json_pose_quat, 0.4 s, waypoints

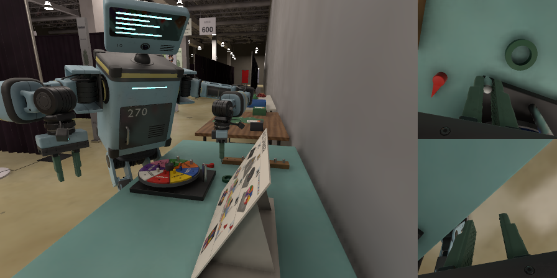R 419 -393 169, 0 0 -100, 13 -99 0, 32. L 431 186 96, 0 0 -100, 71 -70 0, 12. Base. Camera 1121 -467 433, -74 62 -27, 64 77 0
{"right": {"position": [0.419, -0.393, 0.169], "rotation": [0.001, 0.998, 0.064, 0.002], "gripper": 0.032}, "left": {"position": [0.431, 0.186, 0.096], "rotation": [0.000, -0.923, -0.384, 0.000], "gripper": 0.012}, "base": [0.000, 0.000, 0.000]}

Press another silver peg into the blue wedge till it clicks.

{"left": {"position": [0.429, 0.070, 0.113], "rotation": [0.000, -0.925, -0.380, 0.001], "gripper": 0.000}}
